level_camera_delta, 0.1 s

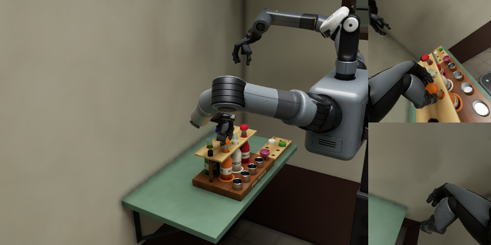R 256 556 1921, 0 100 0, -65 0 76, 50, tips 16 13 124, 27 80 125, 6 80 124, -13 40 66. L 128 745 1462, 0 100 2, -46 2 -89, 29, tips 18 -25 124, 26 -70 124, 6 -71 126, -13 -40 64. Base. Camera 960, -2 41 91, 100 5 0

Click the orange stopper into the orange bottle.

R500500500500500500499t500500500i500500500m500499500r500500500 L500498500500500500485t500495499i500501500m500502499r500500500 B500500500
